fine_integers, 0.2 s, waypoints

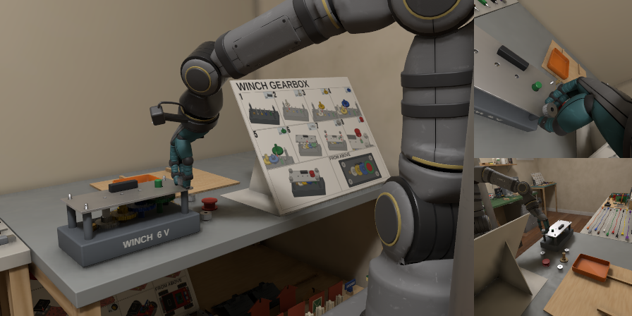R 443 94 99, -3 0 -100, 95 -32 -3, 23, tips 14 24 104, 21 59 106, 5 59 106. Base. Camera -160 508 290, 73 -65 -20, -67 -75 -1
44267,9442,9908,-25361,-18230,323,2257,1414,2377,10381,2091,5879,10572,536,5909,10571,0,0,0

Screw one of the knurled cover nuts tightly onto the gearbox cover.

44546,9234,10190,-19695,-24503,70,2664,1412,2177,10368,2125,6089,10513,536,6189,10498,5,10,1
